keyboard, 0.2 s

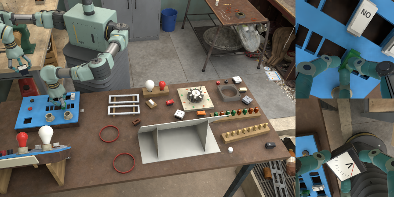R -751 904 1093, 0 100 0, 48 0 88, 54, tips 0 -34 146, 28 17 146, -32 20 146. L -499 1027 910, 0 100 0, 36 0 93, 13, tips 0 14 145, 14 -8 146, -11 -6 144. Base. Camera 1903, 0 73 68, 100 -1 0

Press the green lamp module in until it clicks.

R> x15 L> f4 s1 z11 thumb 0 2 2 middle -3 -2 1
